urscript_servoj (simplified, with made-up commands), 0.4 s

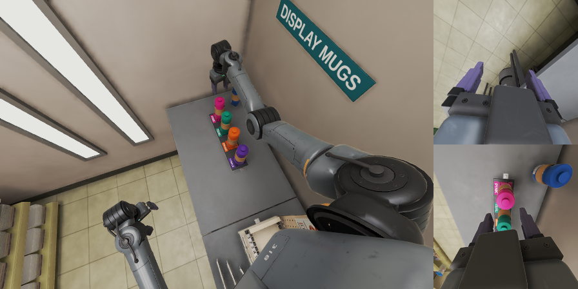R joints 47 18 19 49 -15 -99 0, 625 -505 1089, 0 0 -100, -20 -98 0, 59. L joints 2 1 -13 101 5 -102 9, 432 166 970, 0 0 -100, 0 -100 0, 94. Torso joints 626. Base. Head -46 65. Camera 202 -43 1737, 29 -30 -91, -72 -70 0
right: servoj([0.8252, 0.3209, 0.3317, 0.8488, -0.2535, -1.7232, 0.0007])
right: rq_move(94)
left: servoj([0.0309, 0.0109, -0.2295, 1.7596, 0.0820, -1.7878, 0.1490])
left: rq_move(0)
set_torso([0.626])
set_base([0.000, 0.000, 0.0000])
set_head([-0.8002, 1.1383])

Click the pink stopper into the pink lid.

right: servoj([0.8267, 0.3206, 0.3324, 0.8534, -0.2535, -1.7290, 0.0004])
right: rq_move(0)
set_head([-0.7981, 1.1373])
